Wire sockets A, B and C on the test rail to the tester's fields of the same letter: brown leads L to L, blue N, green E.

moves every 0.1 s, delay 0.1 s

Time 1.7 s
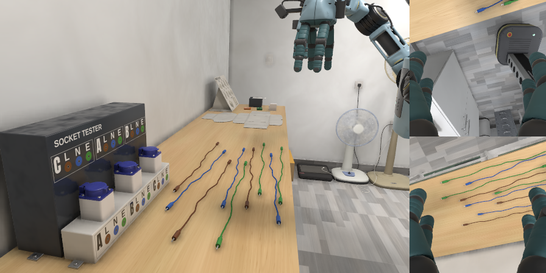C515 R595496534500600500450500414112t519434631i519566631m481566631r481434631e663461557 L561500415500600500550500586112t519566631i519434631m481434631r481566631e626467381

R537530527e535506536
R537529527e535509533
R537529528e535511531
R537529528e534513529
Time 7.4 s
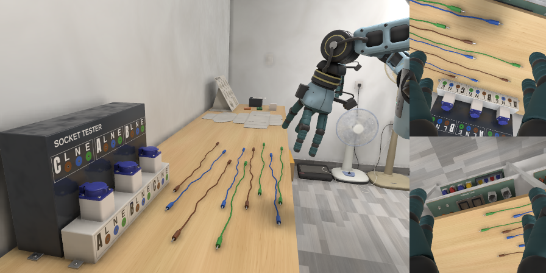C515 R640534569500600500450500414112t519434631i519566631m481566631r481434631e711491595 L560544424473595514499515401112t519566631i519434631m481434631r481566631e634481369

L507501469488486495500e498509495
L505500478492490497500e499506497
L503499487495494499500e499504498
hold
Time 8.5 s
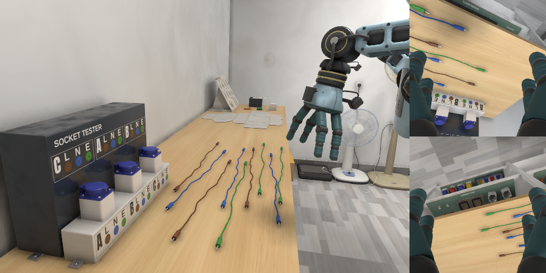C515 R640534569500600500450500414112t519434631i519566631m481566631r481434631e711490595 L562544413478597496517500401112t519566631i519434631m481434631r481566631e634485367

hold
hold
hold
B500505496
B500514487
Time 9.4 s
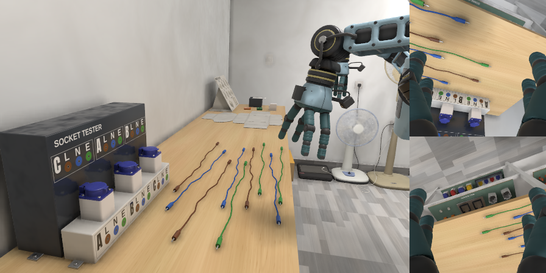C515 R642534563500600500444500417112t519434631i519566631m481566631r481434631e714490584 L554544412477597497510500401112t519566631i519434631m481434631r481566631e623485361

B501559447
B501561445
B500560445
B500558447
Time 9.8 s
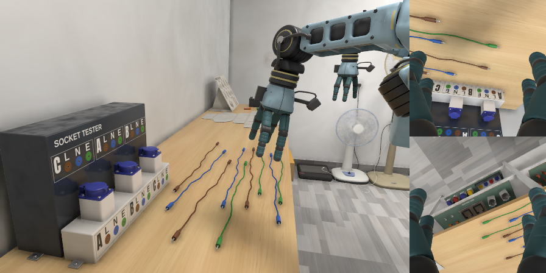C515 R643534547500600500432500427112t519434631i519566631m481566631r481434631e717490557 L533544411477597501495500400112t519566631i519434631m481434631r481566631e593485351

B500553452
B501545459
B500536467
B500525477
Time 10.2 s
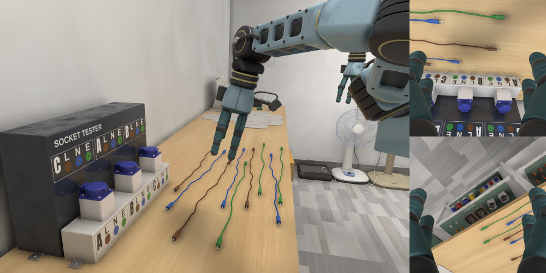C515 R641534532501600500422501437112t519434631i519566631m481566631r481434631e717490531 L513544414478597505480500402112t519566631i519434631m481434631r481566631e564485346

B500513488
hold
hold
hold
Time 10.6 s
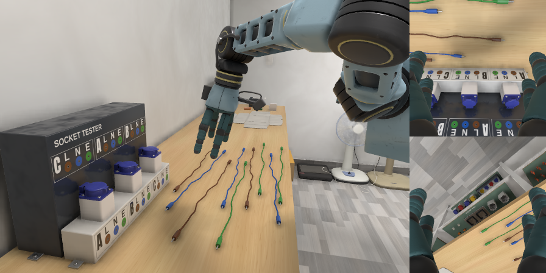C515 R641534528501600500419500441112t519434631i519566631m481566631r481434631e717491523 L507544416478597506476500403112t519566631i519434631m481434631r481566631e555485346

hold
hold
hold
hold
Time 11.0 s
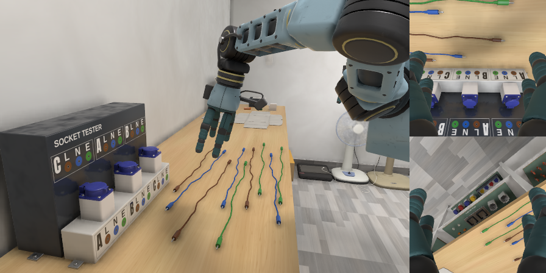C515 R641534528500600500419500441112t519434631i519566631m481566631r481434631e716490524 L507544416478597506476500403112t519566631i519434631m481434631r481566631e555485346

hold
L497507505500495499500t500494500i500506500m500506500r500494500
L491515511500488498500t500488500i500512500m500512500r500488500
L483526518500478496500t500488500i500512500m500512500r500488500
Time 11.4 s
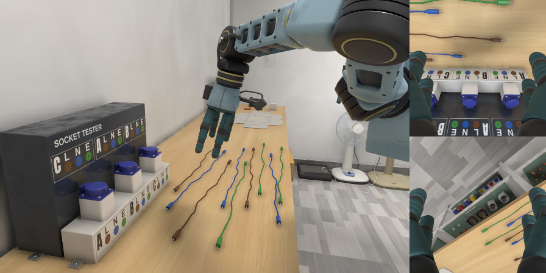C515 R641534528500600500419500441112t519434631i519566631m481566631r481434631e716490524 L507545417478597505477500403112t519565631i519435631m481435631r481565631e554485346

L479532524500470495500t500489500i500511500m500511500r500489500
L477536526500463494500t500489500i500511500m500511500r500489500
L477536527501459494500t500489496i500511498m500511498r500489498
L478535525502457494500t500489490i500511493m500511493r500489493
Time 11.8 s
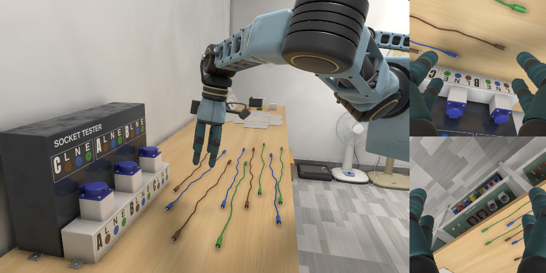C515 R641534528500600500419500441112t519434631i519566631m481566631r481434631e716490524 L500555424484599498510500400085t519550631i519449631m481449631r481551631e539490355

L478534525503457495500t500485484i500512487m500512487r500488487
L478535524504457495500t500485484i500516483m500516483r500484483
L478536525505457495500t500488488i500514485m500514485r500486485
L477537526505458496500t500491492i500511489m500511489r500489489
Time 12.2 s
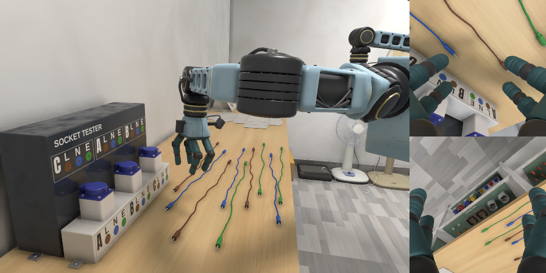C515 R641534528500600500419500441112t519434631i519566631m481566631r481434631e717491524 L492567433494600495558500418052t519532617i519464621m481464621r481536621e525510365

L477536527505461497500t500498497i500508493m500508493r500492493
L480533524504468499500t500498498i500502497m500502497r500498497
L484527520504476500500t500498499i500502498m500502498r500498498
L491516512502486501500i500502499m500502499r500498499
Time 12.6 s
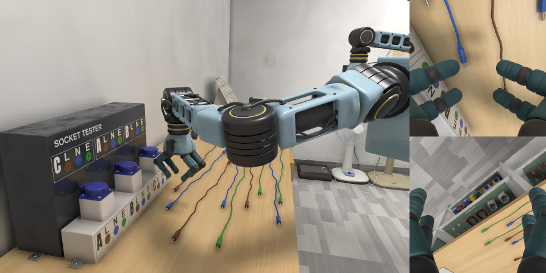C515 R641534528500600500419500441112t519434631i519566631m481566631r481434631e717491524 L484580442501600499589499454034t519525610i519475610m481475610r481525610e522530376

L496507506t500492496i500512494m500512494r500488494
L499501501501498501500t500497499i500504498m500504498r500496498
Lt500501500i500499500m500499500r500501500
Lt500504502
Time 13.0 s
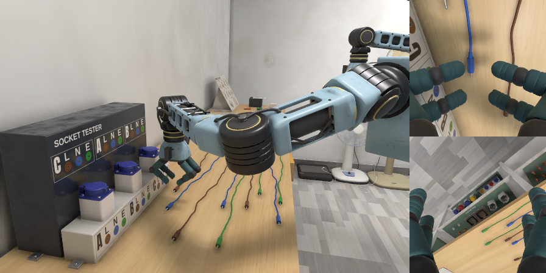C515 R641534528500600500419500441112t519434631i519566631m481566631r481434631e717491524 L481585445501600501594500465021t519519607i519482607m481482607r481518607e522534380

L501498500500502500500
L500497501500514500500
L500495501500527500500
L499495501500536501500
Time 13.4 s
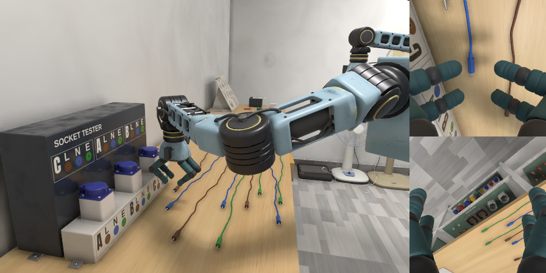C515 R641534528500600500419500441112t519434631i519566631m481566631r481434631e717491524 L481584446501600501592500461030t519523609i519477609m481477609r481523609e522534380

L500495501500539501500
L500496502500539500500
L500496502500539500500
L500496501500540500500
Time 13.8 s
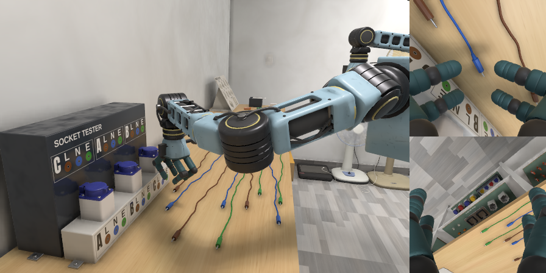C515 R641534528500600500419500441112t519434631i519566631m481566631r481434631e717490524 L481583446501600501566500425030t519523609i519477609m481477609r481523609e521534381

L500495501500540500500
L500495501500540500500
L500495502500540500500
L499495502500540500500
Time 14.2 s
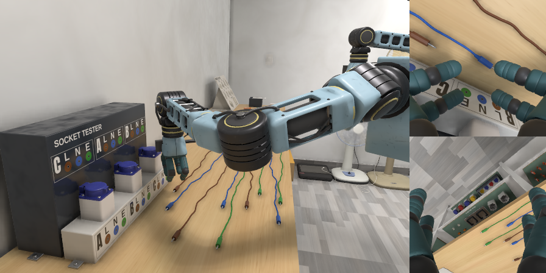C515 R641534528500600500419500441112t519434631i519566631m481566631r481434631e717491524 L481582447502600501523500403030t519523609i519477609m481477609r481523609e521533382

L499496502500537500500
L500496501500526501500
hold
hold
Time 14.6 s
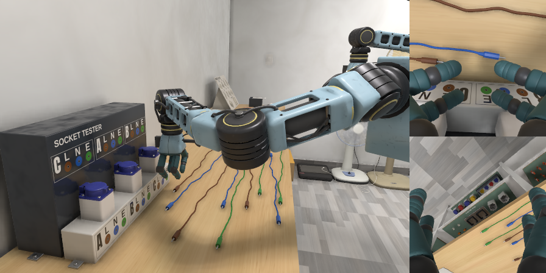C515 R641534528500600500419500441112t519434631i519566631m481566631r481434631e717491524 L480580448502600500479500402030t519523609i519477609m481477609r481523609e520533383

hold
hold
L500508499t500498499i500503499m500503499r500497499
L499518498500500499500t500491495i500513493m500513493r500487493
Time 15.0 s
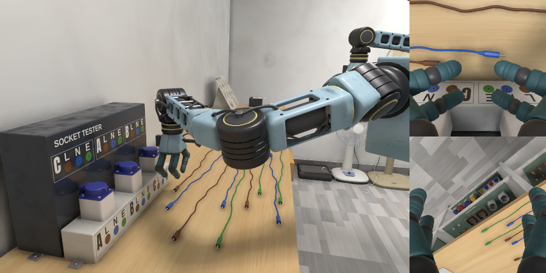C515 R641534528500600500419500441112t519434631i519566631m481566631r481434631e717491524 L480580448501600500476500403030t519523609i519477609m481477609r481523609e520533383

L498528498t500497498i500505498m500505498r500495498e501505502
L498532498t500490494i500514491m500514491r500486491
L499533499t500498500i500502501m500502501r500498501
L500532499t500501502i500496504m500496504r500504504
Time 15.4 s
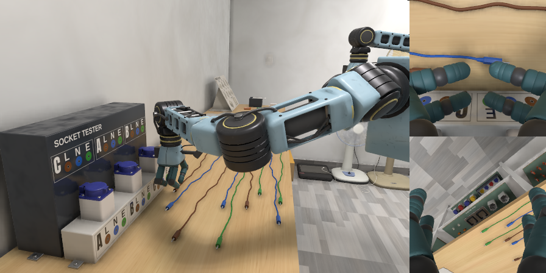C515 R641534528500600500419500441112t519434631i519566631m481566631r481434631e717490524 L479590447502600500476500403013t519517607i519487604m481488604r481513603e521534384

L501528499
L501523499
L501518499
L502513500
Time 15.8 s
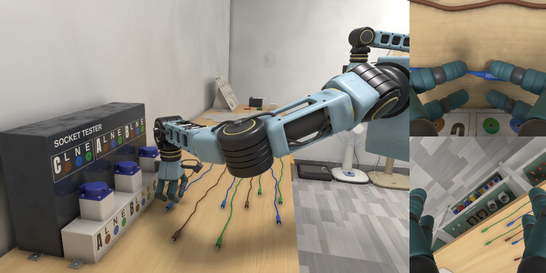C515 R641534528500600500419500441112t519434631i519566631m481566631r481434631e717490524 L479600447502600500476500403020t519519609i519482608m481482608r481518608e522538384

L505507499
L509503498
L512500496
L512498496
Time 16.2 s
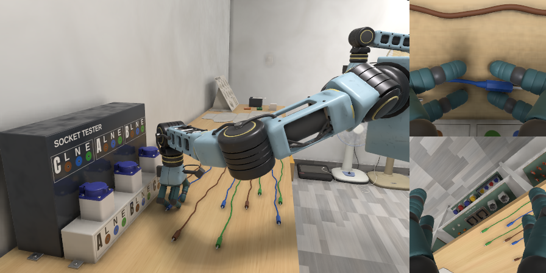C515 R641534528500600500419500441112t519434631i519566631m481566631r481434631e717490524 L481603447502600500476500403021t519519609i519482609m481482609r481518609e522539384

L508490497
L503483499500498500500
L500479500499488500500
L500480501499477500500
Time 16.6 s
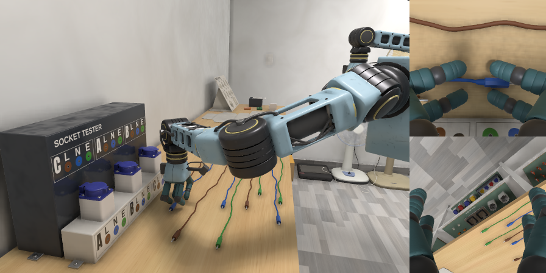C515 R641534528500600500419500441112t519434631i519566631m481566631r481434631e717490524 L483599446502600500477500403021t519519609i519482609m481482609r481519609e522537381

L500483501500467500500
L500486500500461500500
L500488500500459500500
L500489500500458500500
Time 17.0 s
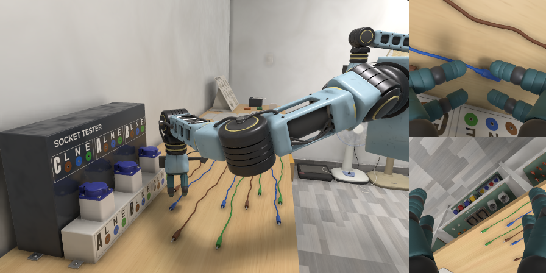C515 R641534528500600500419500441112t519434631i519566631m481566631r481434631e717490524 L483593446502600500517500401021t519519609i519482609m481482609r481519609e522536381

L500490500500458500500
L500490500500458500500
L500490500500458500500
L500489500500458500500
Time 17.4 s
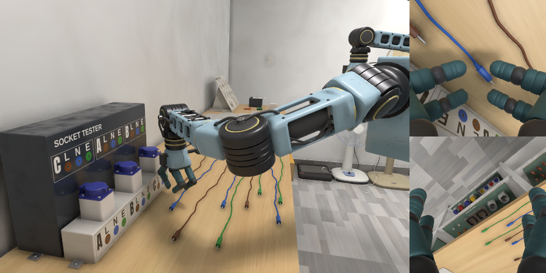C515 R641534528500600500419500441112t519434631i519566631m481566631r481434631e717490524 L482590447502600501563499423021t519519609i519482609m481482609r481519609e522536381

L500488500500458500500
L500488501500461500500
L500491501500473500500
L501495500500486500500
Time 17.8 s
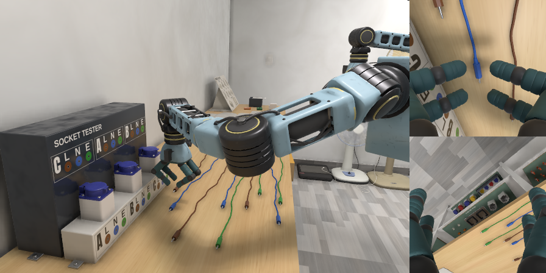C515 R641534528500600500419500441112t519434631i519566631m481566631r481434631e717490524 L482586447501600501592499462021t519519609i519482609m481482609r481519609e522536381

hold
hold
hold
L500509500500499501500t500499500
L499518500501498501500t500497499i500505498m500505498r500495498e501503500
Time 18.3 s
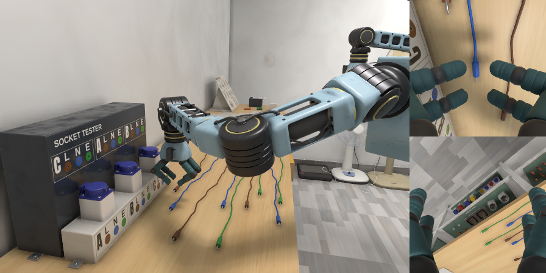C515 R641534528500600500419500441112t519434631i519566631m481566631r481434631e717490524 L482585447501600501595499469021t519519609i519482609m481482609r481519609e522536381

L499527500501497501500t500498500i500502500m500502500r500498500e502505500
L499530500501497501500t500496498i500507497m500507497r500493497
L499529501t500500501i500500501m500500501r500500501
L500526500t500500501i500499501m500499501
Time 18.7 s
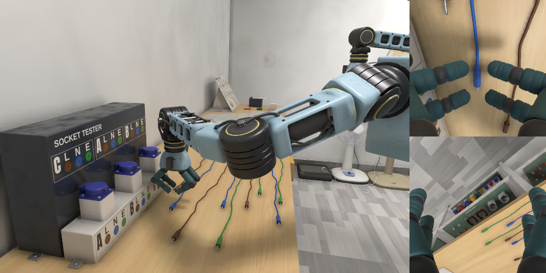C515 R641534528500600500419500441112t519434631i519566631m481566631r481434631e717490524 L481594447500600502596500472016t519516608i519485608m481485608r481516608e522537382

L500519500
L501514500
L501508500
hold
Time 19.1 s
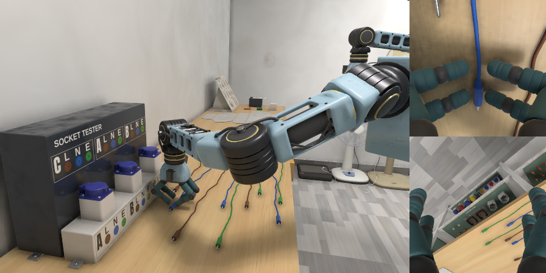C515 R641534528500600500419500441112t519434631i519566631m481566631r481434631e717490524 L481602448500600502596500473016t519516609i519484609m481484609r481516609e523540383

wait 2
L501499499
L501500499
L501502499
L501503499
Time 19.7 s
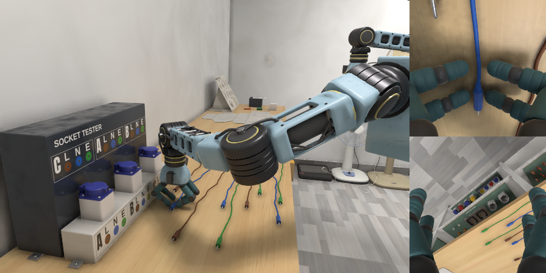C515 R641534528500600500419500441112t519434631i519566631m481566631r481434631e717490524 L481603448500600502596501472017t519516609i519484609m481484609r481516609e523541383

L501503499
L501504499r500501501
hold
hold
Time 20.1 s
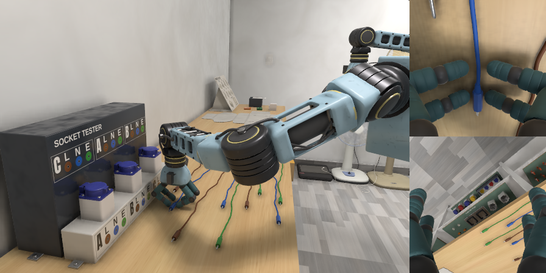C515 R641534528500600500419500441112t519434631i519566631m481566631r481434631e717490524 L481603448500600502596501472016t519516609i519484609m481484608r481515608e523541383

Lt500495500i500505500m500504501r500496501
hold
L500503500m500504501
Lt500496500i500505500m500504501r500496501
Lt500496501i500505501m500499501r500501501
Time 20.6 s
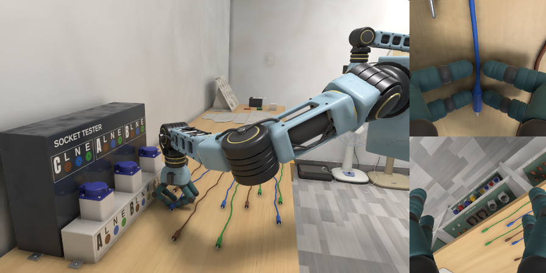C515 R641534528500600500419500441112t519434631i519566631m481566631r481434631e717490524 L481603448499600502596501472007t519511608i519488609m481487608r481512608e523541383

Lt500496501
Lt500495500i500505500r500502501
L501503499t500495500i500505500
Lt500495500
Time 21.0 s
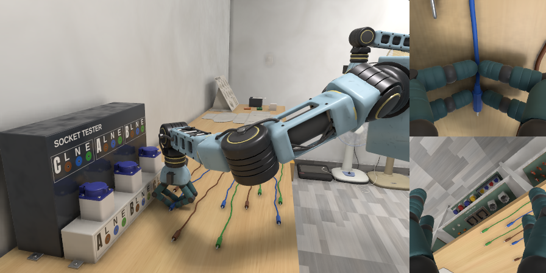C515 R641534528500600500419500441112t519434631i519566631m481566631r481434631e716490524 L481603448499600502596501473000t519507609i519492609m481487608r481512608e523541383

Lt500498498i500503498m500503499r500498499
L501503499t500495495i500509493m500509495r500492495
Lt500492493i500514489m500514491r500487491
Lt500491492i500515488m500513490r500487490
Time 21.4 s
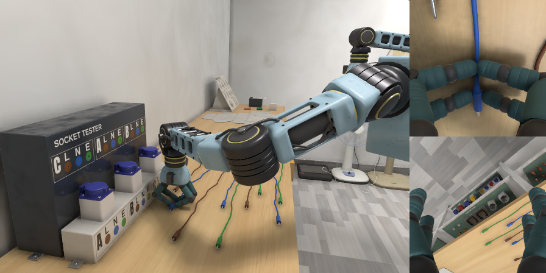C515 R641534528500600500419500441112t519434631i519566631m481566631r481434631e717490524 L481603448500600503596501473000t519506609i519492609m481488608r481512608e523541383

Lt500491493i500514489m500512491r500488491
hold
Lr500488492
hold
